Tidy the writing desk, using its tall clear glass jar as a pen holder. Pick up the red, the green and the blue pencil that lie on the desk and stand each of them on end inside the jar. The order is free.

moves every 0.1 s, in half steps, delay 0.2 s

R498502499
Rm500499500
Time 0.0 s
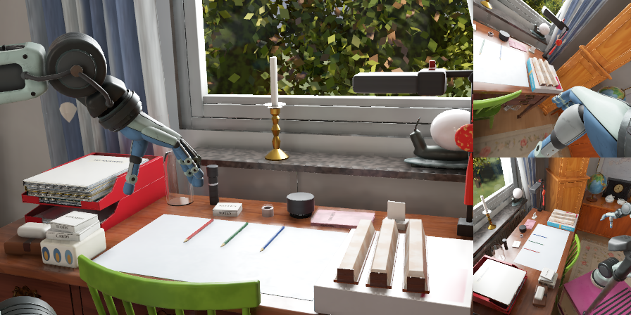C514 R468564468500600500593500537081t513490603i518589604m503590605r489590602l476588586e345534432

Ri498500500m500484499r500491501l500498501
Ri496500500m500463488r500464495l502480506
Ri496500500m501452468r502446473l505455497
Ri497500500m502463463r502455456l506448474
Rm502483472l504465460
hold
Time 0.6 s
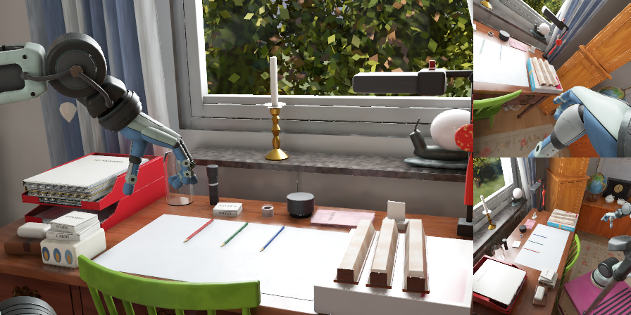C514 R468564468500600500593500537065t513490603i514589604m504546586r490544589l479556590e344534432

Rm500498494l500499486
Rt500501500m500499496r500501495l500501495
R500502515500496500500t500508501i499492501
R502502538500488500500t500511498i500489497
R503500566500478500500t500514492i500487493r500500499
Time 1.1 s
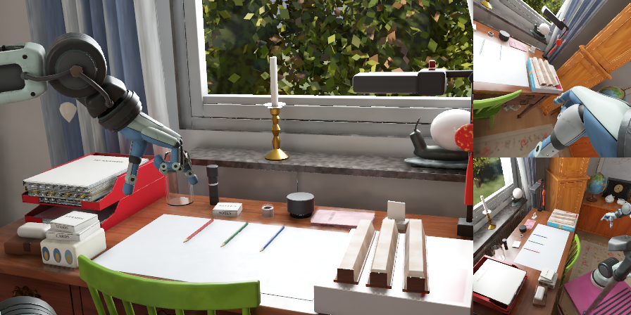C514 R468564468500600500593500537060t513490603i513589604m505536564r491534557l482532551e345534432

R505500593500468500500t500513487i500488487
R506502611500464500500t500510488i500490489
R506502615500462500500t500511493i500490494
R506502615500462500500t500510497i501490498
R505502617502462501500t501512499i501489500
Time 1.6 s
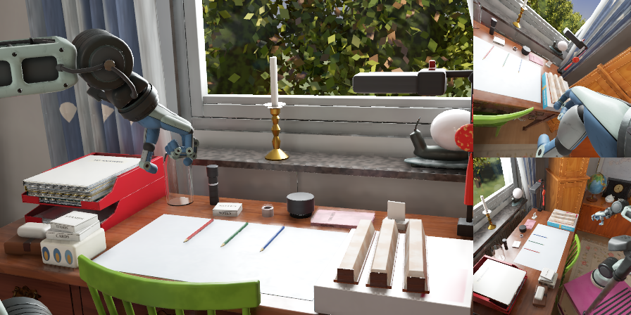C514 R469564491500600500580500559030t513510592i513568592m505536563r491534555l482533550e355529428

R505502613503464499500t501503499i501497499m500500499
R505502613503462499500t501511497i502490496m500500498r500500498l501500498
R504502614500462500500t500501500i500498500m500501500r500499500l501500500
R504504614500462500500t500502500i501494499m500501500r501500500
R506510611502462501500t501509497i502487495m500500498r500500499l500500499
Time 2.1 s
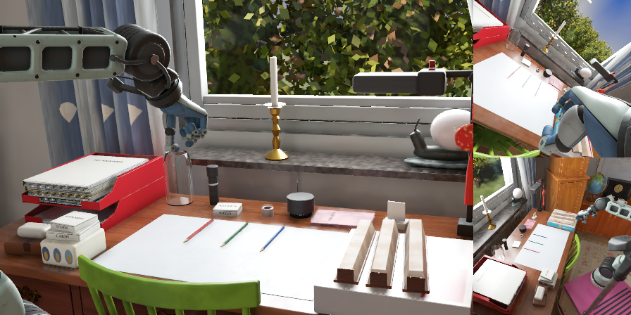C514 R472564523500600500554500584011t514523589i515555590m505536562r491534555l482533549e378519431

R506518611502462501500t501500500i500498500m500499500r500501500l500500501
R505528613500462500500t501510496i501493497m500500499r500500499l500500499
R505534608500462500500t500495502i498509504m500500502r500500501l500500501
R505536608502462501500
R505540608502462501500
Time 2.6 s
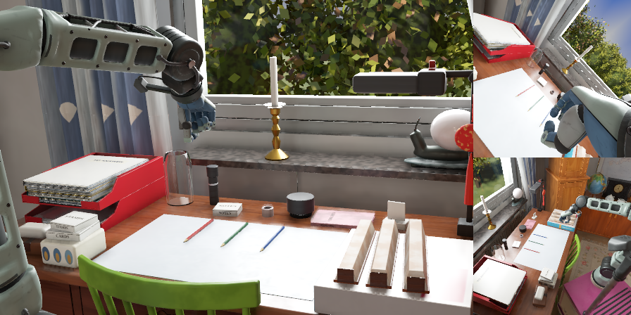C514 R474569556500600499517501599000t515530588i516548588m505536561r492534554l482533549e405511452

R505542604503464499500
R505546604500462500500
R505548604500460500500
R503550601502462501500
R504552599502462501500
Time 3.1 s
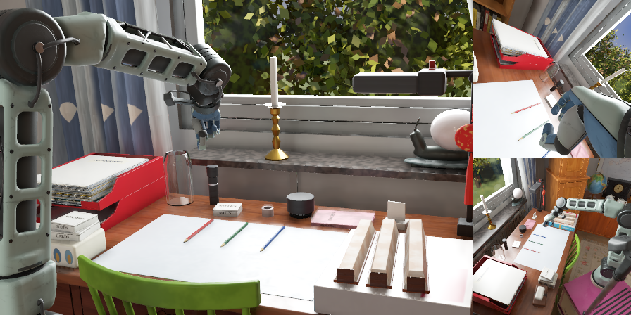C514 R476579583500600499484501599010t514523590i514555592m505536563r492534555l482533550e417512475

R505556597500462500500
R506558596500462500500
R505562593502460501500
R504566590502458501500e551562601
R504570588500458500500
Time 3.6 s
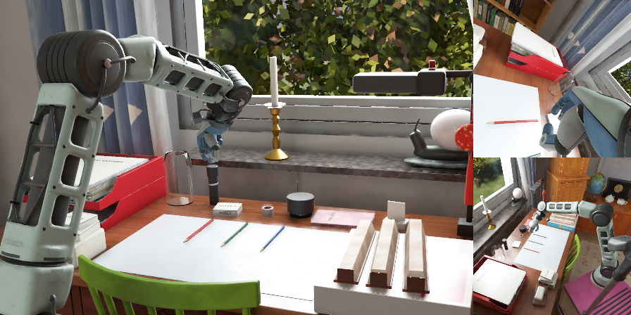C514 R478594610500600499449500586010t514523590i514555592m505536563r492534555l482533550e434522505

R501576576500456500500
R502582553500452500500
R500582530503454499500
R500574511502460501500
R500560500500470500500
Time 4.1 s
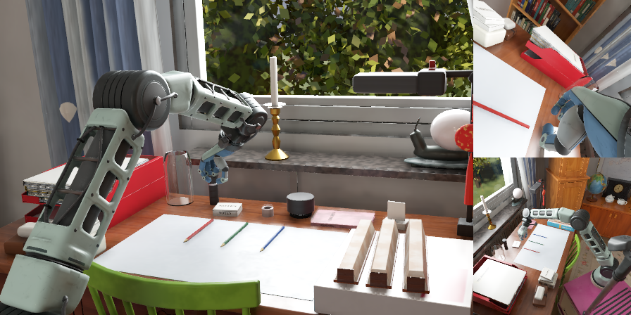C514 R479617631500600500416500554010t514523590i514555592m505536563r492534555l482533550e451545533

R499548497500484500500
R497528497
hold
R501502498
hold
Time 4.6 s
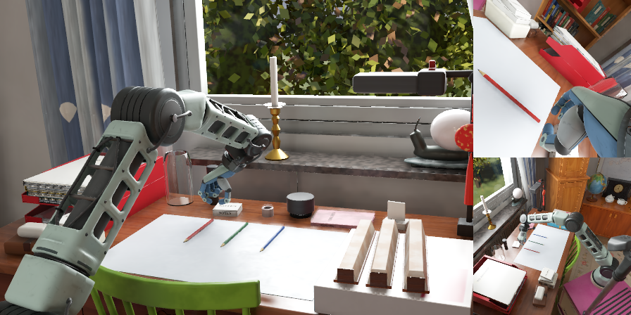C514 R479627631500600500409500541010t514523590i514555592m505536563r492534555l482533550e454550537

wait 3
R497500497
hold
hold
R497504497t500499500i500501500
R488530493e490498504
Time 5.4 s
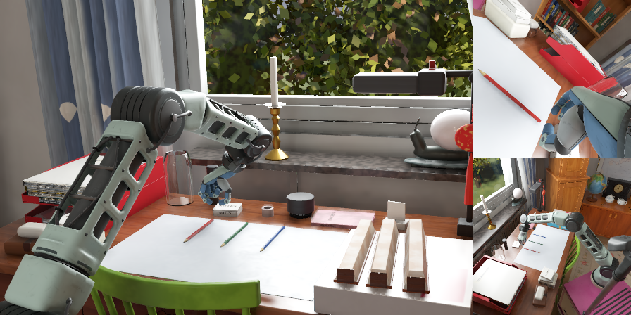C514 R479628631500600500409500541010t514523590i514555592m505536563r492534555l482533550e454550537

R479554489
R482548492
R493528497
R496512498
hold
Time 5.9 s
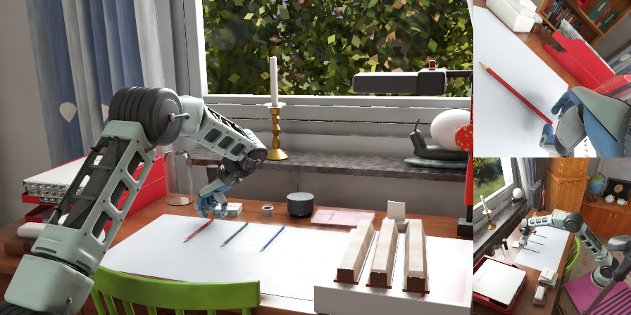C514 R476637629500600500409500541012t514522590i514556592m505536563r492534555l482533550e453551538

hold
hold
R501504498
R501510498
R498512499
R498512499
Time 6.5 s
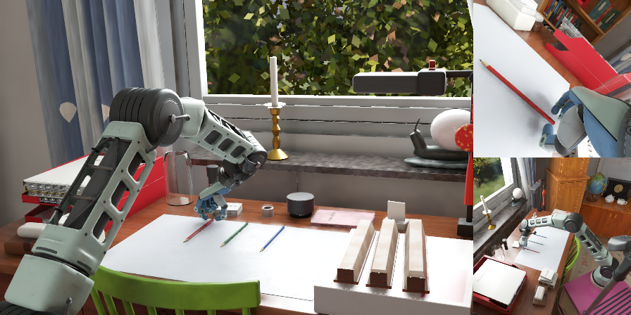C514 R476638629500600500409500541012t514522590i514556592m505536563r492534555l482533550e454551538

R499512497
R499512497
R499498497
Rt500500501
hold
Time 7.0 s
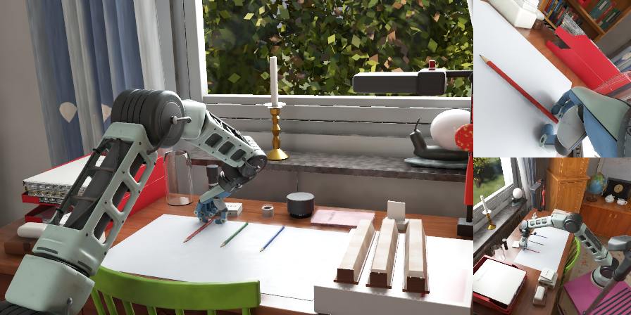C514 R475640629500600500409500541011t514522590i515556590m505536563r492534555l482533550e454552539

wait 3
Rt500505500i500495500
hold
hold
Ri500495500
Rt500501500i501495500
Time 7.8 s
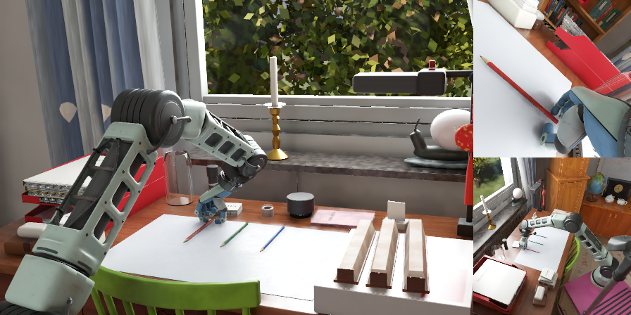C514 R476640629500600500409500541007t514525591i515553592m505536563r492534555l482533550e454552539

Rt500501500i501495500
Rt500502500i501495500
Rt500503500i500495500
Rt500504500i500495500
Rt500501499i500499499
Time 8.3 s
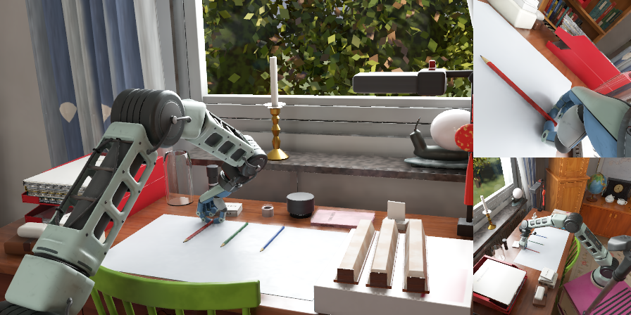C514 R476640629500600500409500541001t514528591i516547592m505536563r492534555l482533550e454552539

Rt501503498i501497498m500500498r500500499l500500499
Rt501504497i501496497m500500497r500500497l500500498
R498498499t501505498i501495498l501500498
R498492499t500504498m500500497l501500498
R498480499m500500497r500500498l501500498
R501464498r500500498
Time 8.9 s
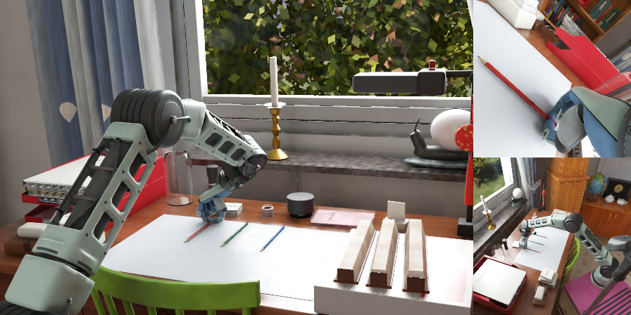C514 R475639629500600500409500541000t515530590i516544592m505536560r492534553l482533548e454552539

R500446500503500497500m500500497r500500498l500500498
R496422500513504495500
R491406507522506490500m500500498r500501498l500500498
R487404516527508487500
R480408526530508486500e460452460
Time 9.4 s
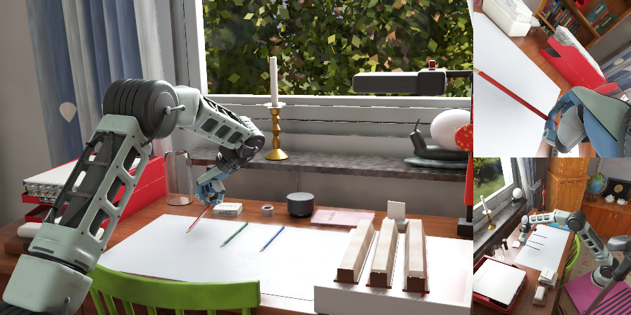C514 R475625630503600506410500543000t514530590i516544592m505537556r492534550l482533546e452546534

R479410530530508484500m500501499r499501499l500501499
R477414534529508482500
R476414536531508483500
R475420535531508483500
R476424536529508482500
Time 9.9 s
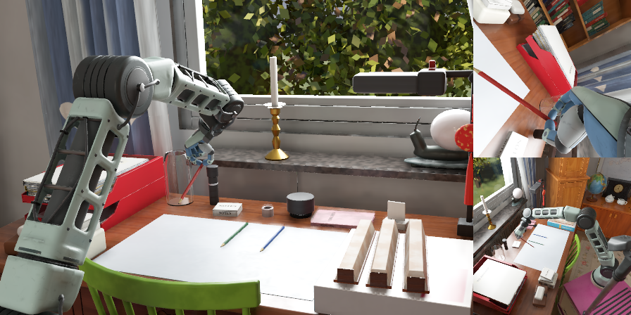C514 R471599639519593532413501550000t514530590i516544592m505537554r491535549l482534544e442534523

R476426538529508482500
R474428541529508482500
R472430540530508480500
R472432540528510479500e467488491
R473436539528510479500e468492498
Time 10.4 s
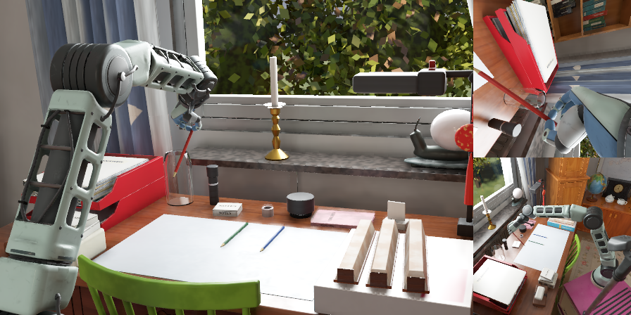C514 R465578651537576553417501556000t514530590i516544592m505537554r491535548l482534544e434528517

R473438543529508477500
R475444544529508477500
R473450543526508478500
R470460546526508478500
R471482549527508477500
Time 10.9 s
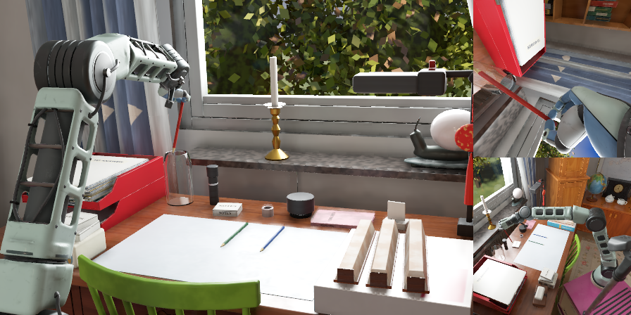C514 R459560663555550566423502564000t514530590i516544592m505537554r491535548l482534544e428526517

R473498545524508478500
R478502538517506485500
R483502530510502491500
R489500515
R497500501503500499500
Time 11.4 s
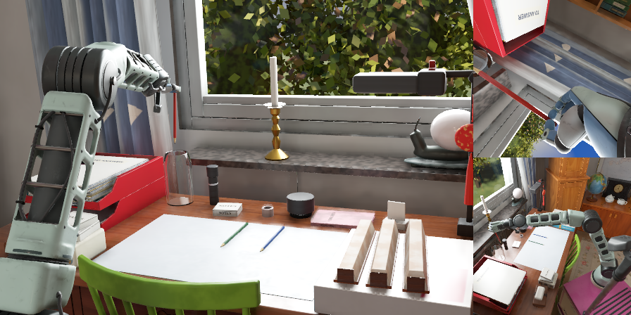C514 R453556676567526570428502569000t514530590i516544592m505537554r491535548l482534544e428529522

hold
hold
R497508501507502499500
R495514502514502497500
R497514501519502497500
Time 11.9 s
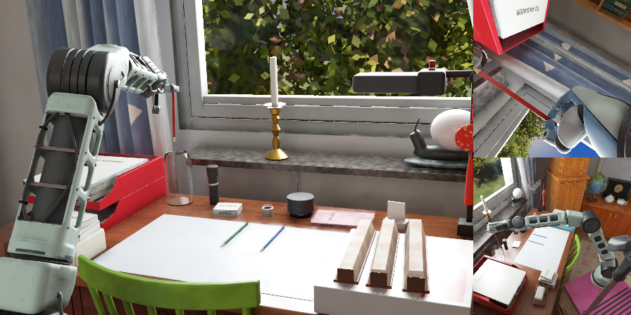C514 R452556677567524570428501569000t514530590i516544592m505537554r491535548l482534544e429530524

R496516500519502497500t501504499i501495497l500501500e573526502
R497546503509500499500e556528510
R500582504498500504500e544530518
R501600503493500506500
R504604502490500509500
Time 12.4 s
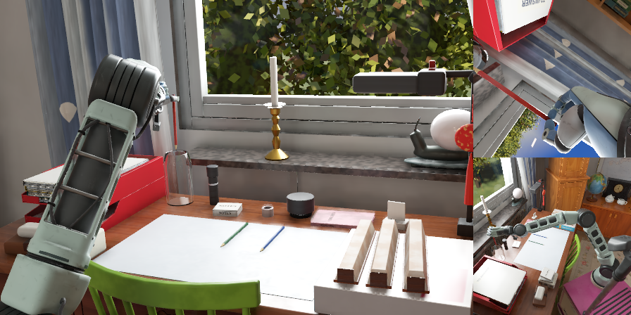C514 R451564678569514571429494570000t515530591i517544592m505537554r491535548l482535544e447536525

R499602502490500509500
R500600500490500509500
R499580497493500506500e525528517
R500560496497500503500
R499538497
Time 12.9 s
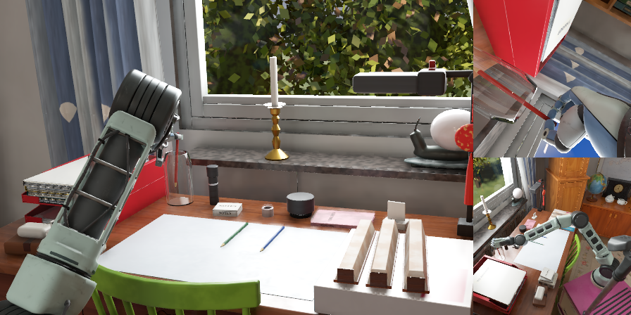C514 R452592679567526569429495571000t515530591i517544592m505537554r491535548l482535544e454545531

R497522497
R497512497
hold
hold
hold
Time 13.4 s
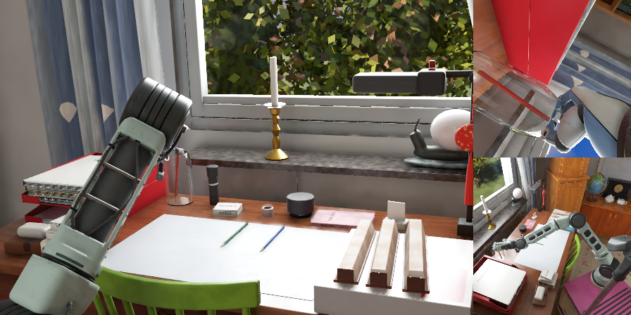C514 R452600679567527569429495571000t515530591i517544592m505537554r491535548l482535544e459549533

Rt500502499i500498498
Rt500501500i500499500
Rt500498500i500502500
Rt500497500i500503500
Rt500495500i500504500
Rt500495500i499508500m500499502r500500502l500500501
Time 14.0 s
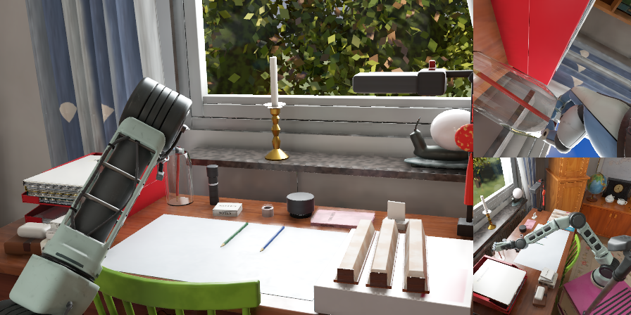C514 R452600679567527569429495571000t515528591i517545592m505537554r491535548l482535544e459549533

Rt500498500m500499505r500498503
Ri499505500m500500505r501497503l501498503
Ri499502500m500500505r501498503l500499503
Rm500500504r500500502l500499502
R498488499r500500502l500500501
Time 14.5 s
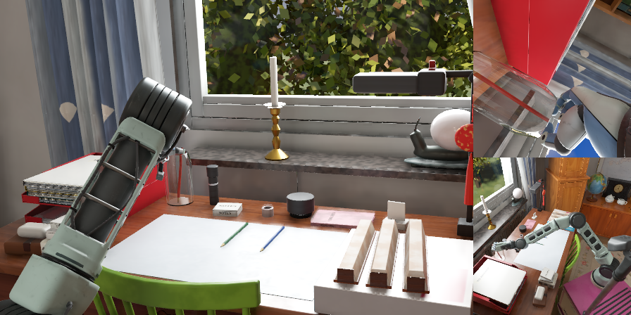C514 R452600679567527569429495571008t515525591i516553592m505537560r492533552l482534546e459549533

R498468499r500501503l501499503
R508456486493498506500r500500502l500500501
R526460468483494515500l500500501
R539470453477490519500r500500501l500500501
R542486450476490520500
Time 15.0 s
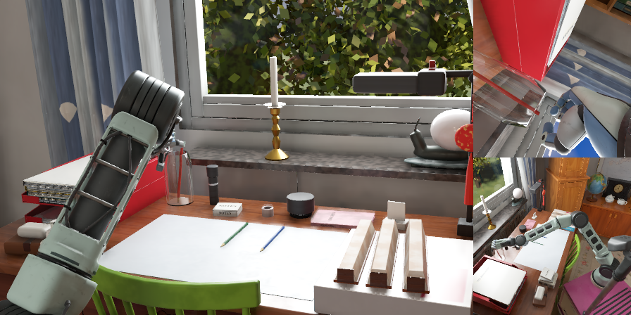C514 R453594677565532569429495570008t515525591i515554592m505536562r492533555l482533549e456545531

R542494450474490522500
R542496452474490522500
R542494450474490522500e474476478
R543496449472490521500
R540500450471490518500
